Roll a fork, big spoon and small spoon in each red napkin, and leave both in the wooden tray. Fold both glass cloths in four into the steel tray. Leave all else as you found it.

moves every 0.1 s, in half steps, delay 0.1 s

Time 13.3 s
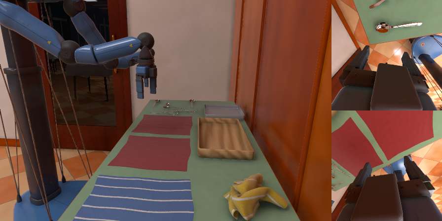C516 R480557515500600500453500412094e401509511 L472580690500600500453500412094e415530636

hold
B501500501
B505502504
R500500500 B510504509
B515506513
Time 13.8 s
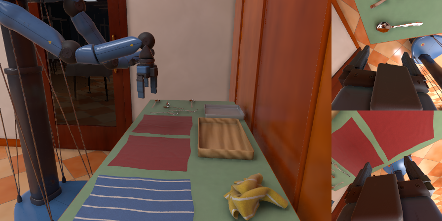C516 R481557516500600500454500411094e402509511 L472579691500600500454500411094e415530636

B519507517
B523509521
B527510524
B530511526
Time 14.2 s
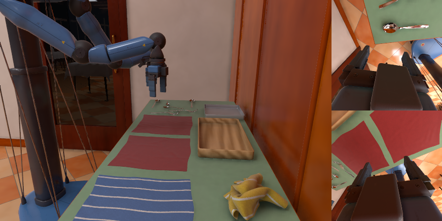C516 R496557525500600500460500408094e418509514 L475580699500600500460500408094e422530640

B532512529
B533513530
B534514531
B535514532
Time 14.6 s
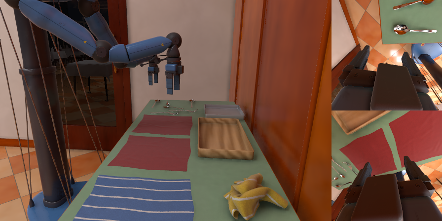C516 R512557536500600500467500406094e432509519 L478580708500600500467500406094e428530644

B535514532
B533513530
L498498499 B531512528
B530511527
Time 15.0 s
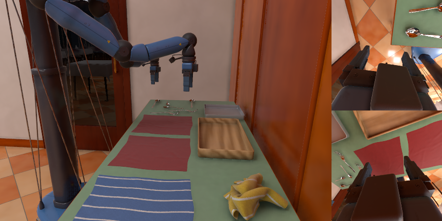C516 R533558553500600500477500403094e457509529 L480580721500600500477500403094e438530653

B527511524
B523509521
B519507517
B515505514
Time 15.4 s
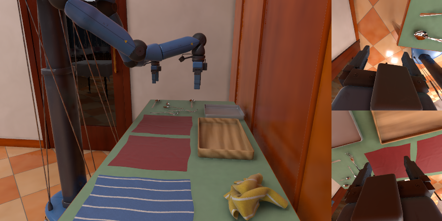C516 R545558565500600500484500401094e471509536 L480580729500600500484500401094e443530658

B510504509
B505502505
hold
hold
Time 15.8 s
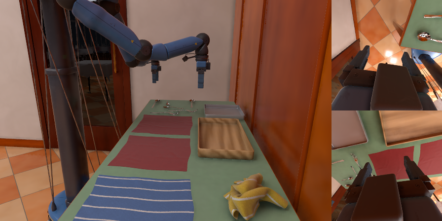C516 R547558569500600500486500401094e474509538 L480580731500600500486500401094e445530660

hold
hold
hold
R493506489500494500497 L508500482500500500495
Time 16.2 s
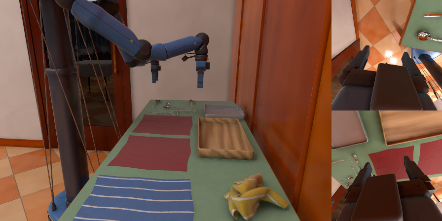C516 R547557569500600500486500401094e474509538 L480580731500600500486500401094e444530660

R485514476500486500500 L516500461500500500490
R478520465500482500493 L522500448
R474520459500478500493 L526500439500500500485
R471524456500476500500 L531500430
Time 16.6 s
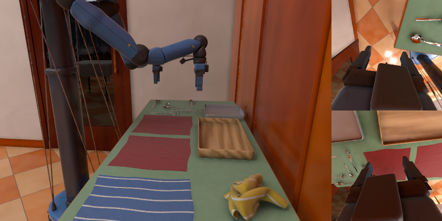C516 R543561562500600500499500400084e469516533 L485580720500600500486500401079e444534652

R472528454500474500496 L535502425500500500495
R468532451500470500500 L537504420
R466532446500468500497 L539504414498500499495
R465530443500468500500 L540502410
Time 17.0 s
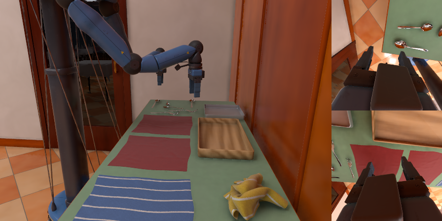C516 R537567552500600500519500402077e463523528 L492581705500600500486500401069e444538644

R463530443499468502497 L541502406500498500496
R464530445499468502500 L541502406
R466528446500470500496 L541502406498500499495
R466524446498470499500 L541504406
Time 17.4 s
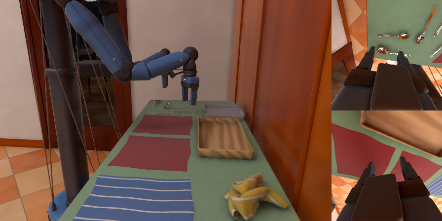C516 R529574540500600501543501410070e454531521 L501581684500600501487501401060e442541634

R467522448498470499497 L541506408498500499495
R467520450500472500500 L539504412
R467518448500472500496 L538504416500500500495
R468516446499468502500 L536504421
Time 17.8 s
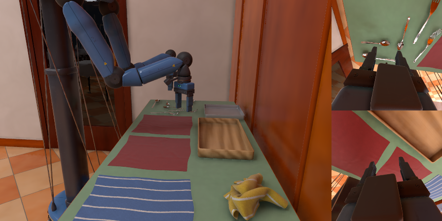C516 R520579526500600500564500423063e443537515 L511582661499600501487500401050e442542626

R467516444499468502496 L534506427498500499495
R465516443500468500500 L531506437
R463516443500466500497 L528506444
R465514443498466499500 L524512449
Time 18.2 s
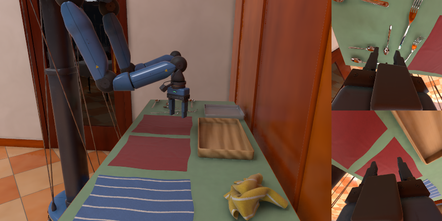C516 R513583514500600501582501443056e435541510 L518584647499600500487500401045e444542623

R467514444498468499496 L521522452501500498495
R468512446500470500500 L520532456
R470510451500472500497 L518538460
R475510457498474499500 L519540464498500499500
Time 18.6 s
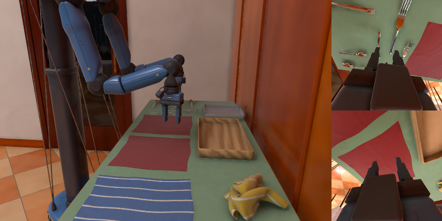C516 R505586502500600501593500464049e427542508 L523591636500600501487501401040e445542620

R477510462497478501496 L518540468498500499496
R481508468499482502500 L514534473
R485506476500486500500 L509526480
R490502486 L504514489
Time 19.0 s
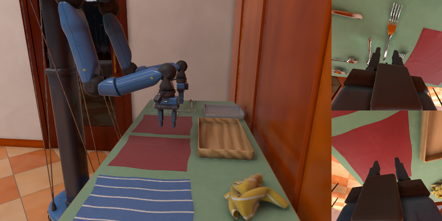C516 R502587495500600500597500476045e424543507 L526598631500600500487500401036e446541619

hold
hold
hold
L502510501
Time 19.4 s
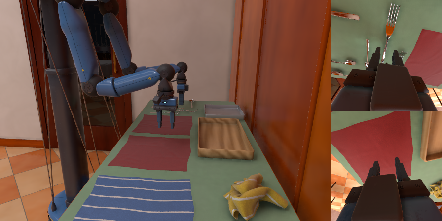C516 R501588494500600500598500478045e423543507 L526599630500600500487500401036e447541619

L503520499500502500500
R500500500 L504526499
L504530501500502500500
L504532501
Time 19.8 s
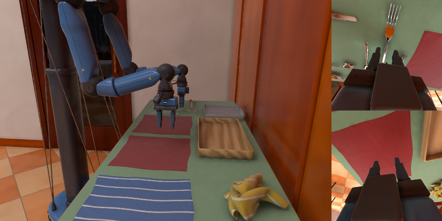C516 R501588494500600500598500478045e423543507 L527605630500600500486500401036e448541619

L504530499500502500494
L503524499
L502516501
hold
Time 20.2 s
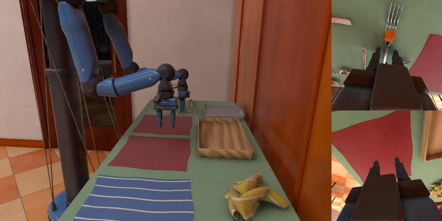C516 R501588494500600500598500478045e423543507 L527610630500600500485500401034e449541619

L500500500
L498500499500500500494
hold
L500500500500500500494
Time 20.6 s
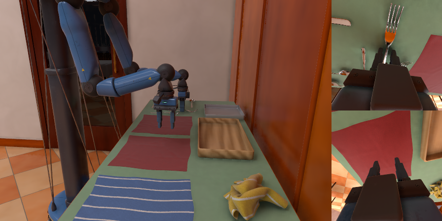C516 R501588494500600500598500478045e423543507 L527610630500600500485500401024e449541619

hold
L500498500500500500494
hold
L500500500500500500496
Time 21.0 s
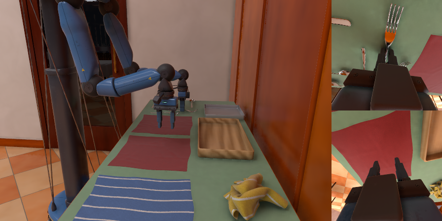C516 R501588494500600500598500478045e423543507 L527610630500600500485500401012e449541619

hold
L500500500500500500497
hold
hold
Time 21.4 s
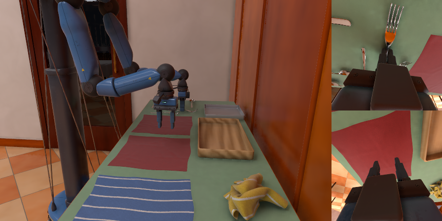C516 R501588494500600500598500478045e423543507 L527610630500600500485500401007e449541619

hold
L498490495500496500500
L496478488500490500500
L493470483500486500500
L493468478500482500500
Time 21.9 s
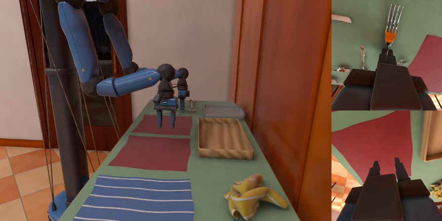C516 R501588494500600500598500478045e423543507 L527606628500600500492500400007e448541619

L493472476500480500500
L492480476500480500500
L490490473500480500500
L492496470500478500500
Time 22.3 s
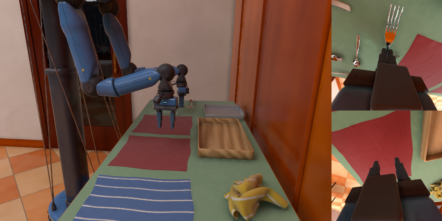C516 R501588494500600500598500478045e423543507 L525602623500600500505500400007e446542618

L490498467500474500500
L489500464500472500500
L489500460498472499500
L485500457498470499500
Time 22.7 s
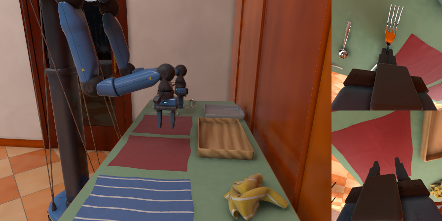C516 R501588494500600500598500478045e423543507 L523602615500600500525500403007e443542616

L484500454500468500500
L487500453500466500500
L487500451500466500500
L486500449500466500500
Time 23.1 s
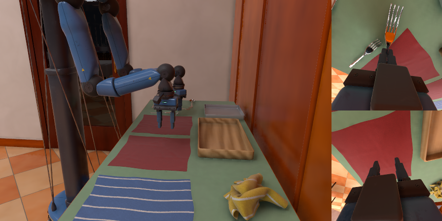C516 R501588494500600500598500478045e423543507 L520602605500600500549500413007e441543614

L484500448498464499500
L484502450498464499500
L486502450500466500500
L486500450500466500500
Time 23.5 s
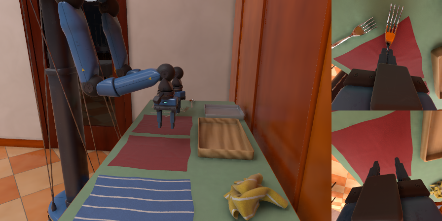C516 R501588494500600500598500478045e423543507 L516602592500600501573500432007e439543612

L487500451498466499500
L487500453498466499500
L488500456500468500500
L489502460499472502500
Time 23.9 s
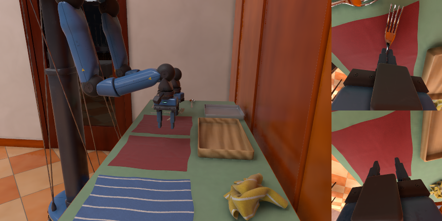C516 R501588494500600500598500478045e423543507 L513603582500600500587500450007e438543610

L490502463497474501500
L491502465498474499500
L492502470500478500500
L492502474500482500500
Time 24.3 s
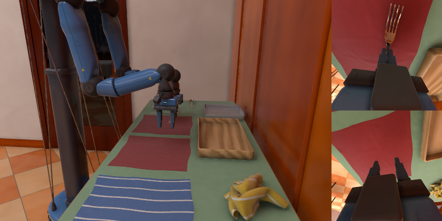C516 R501588494500600500598500478045e423543507 L511603574500600500596500471007e439543608

L495502479500484500500
L497502484500486500500
L498506487498490499500
L499512491498492499500
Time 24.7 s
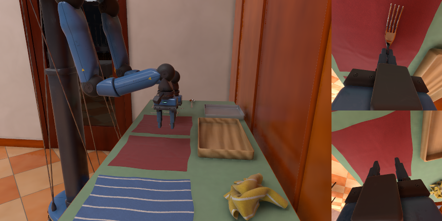C516 R501588494500600500598500478045e423543507 L510604570500600500598500480007e440543607

L498518493500492500500
L498520493500494500500
L499518496500496500500
L499516497500496500500
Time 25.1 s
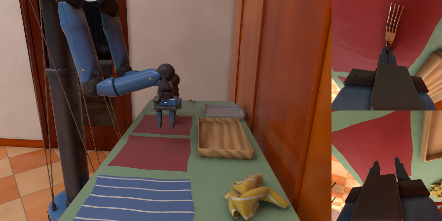C516 R501588494500600500598500478045e423543507 L510609568500600500599500486007e440542606

L501508498
L500502500
hold
hold
L500500500500500500525
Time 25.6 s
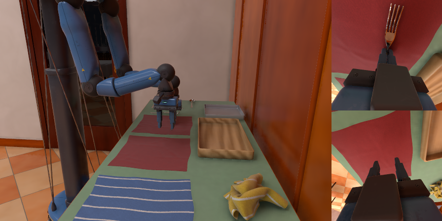C516 R501588494500600500598500478045e423543507 L510610568500600500599500487007e440542606

hold
hold
hold
hold
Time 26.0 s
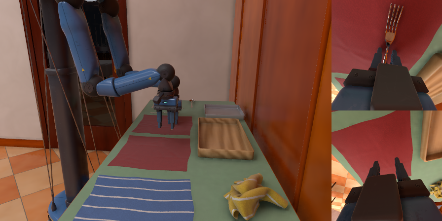C516 R501588494500600500598500478045e423543507 L510610568500600500599500487032e441542606

hold
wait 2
L501486504
L502472511
L505464517
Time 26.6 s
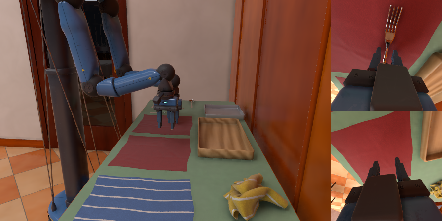C516 R501588494500600500598500478045e423543507 L510607569500600500599500487032e440543607

L508460520
L509466522
L510476525
L510486531
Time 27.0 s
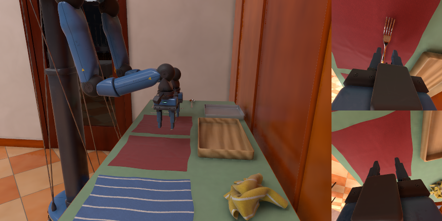C516 R501588494500600500598500478045e423543507 L512600574500600500599500487032e440543608

L514494539
L517498548
L520498558
L523498567
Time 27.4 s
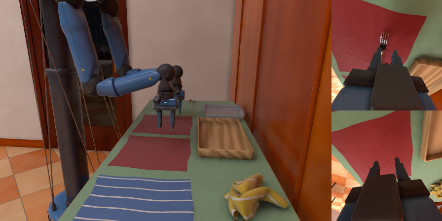C516 R501588494500600500598500478045e423543507 L516599583500600500599500487032e440543609

L525498572
L529498580
L531498587
L532500590
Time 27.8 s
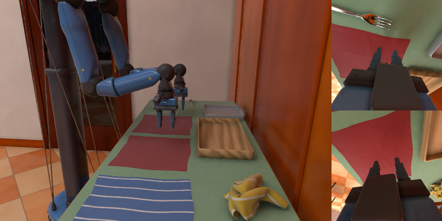C516 R501588494500600500598500478045e423543507 L522599600500600499599500487032e442542612

L533500592
L534498597
L533498599
L534498597
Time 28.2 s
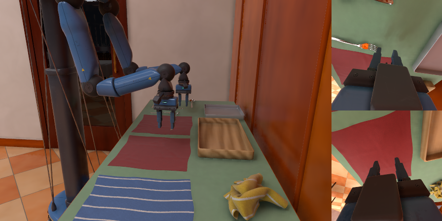C516 R501588494500600500598500478045e423543507 L530599624500600499599500487032e451540618

L535498595
L533498592
L530498589
L530498585
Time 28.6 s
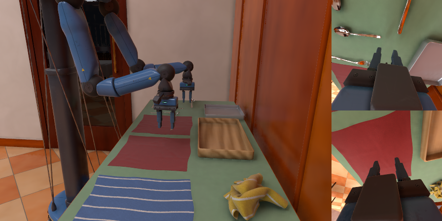C516 R501588494500600500598500478045e423543507 L537598642500600499599500487032e458537623

L527498579
L525498572
L522498563
L519498553
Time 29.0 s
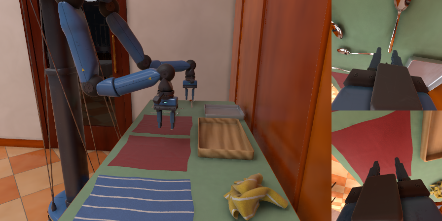C516 R501588494500600500598500478045e423543507 L543598661500600499599500487032e469530633

L518500546
L514506539
L512514534
L508518524
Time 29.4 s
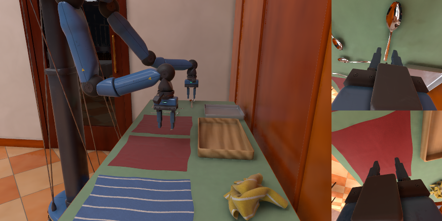C516 R501588494500600500598500478045e423543507 L546600670500600499599500487032e475524639

L506518519
L503510510
L501502503
hold
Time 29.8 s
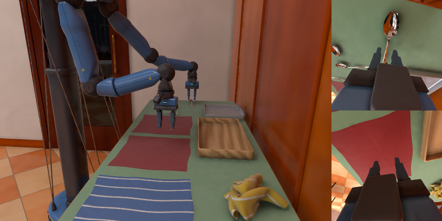C516 R501588494500600500598500478045e423543507 L547603673500600500599500487032e478522641

hold
L499508502
L501516503500498500500
L501520504500496500500
L501522504500496500500
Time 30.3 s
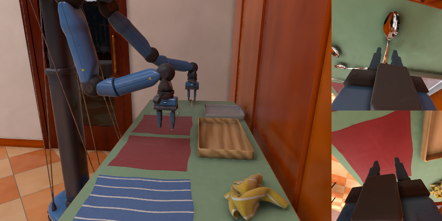C516 R501588494500600500598500478045e423543507 L547605673500600500599500487032e479521642

L501518504501496498500
L499512502
L499506502
hold
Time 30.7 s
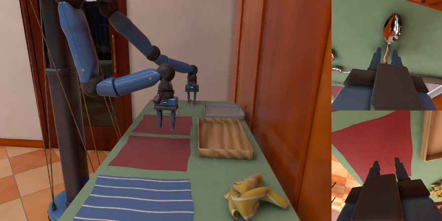C516 R501588494500600500598500478045e423543507 L547609674500600500600500490032e481518643

hold
L498500499500500500494
hold
L500500500500500500494
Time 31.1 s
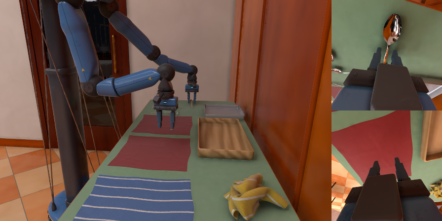C516 R501588494500600500598500478045e423543507 L547609674500600500600500490032e481518643

hold
hold
L500500500500500500494
hold
L500498500500500500494
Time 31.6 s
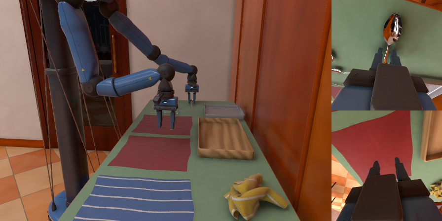C516 R501588494500600500598500478045e423543507 L547609674500600500600500490026e481518643

hold
hold
L498500499500500500494
hold
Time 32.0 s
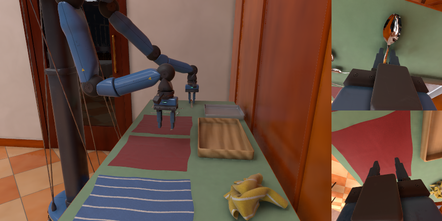C516 R501588494500600500598500478045e423543507 L548609674500600500600500490014e481518643

L500500500500500500495
hold
L500498500500500500497
hold
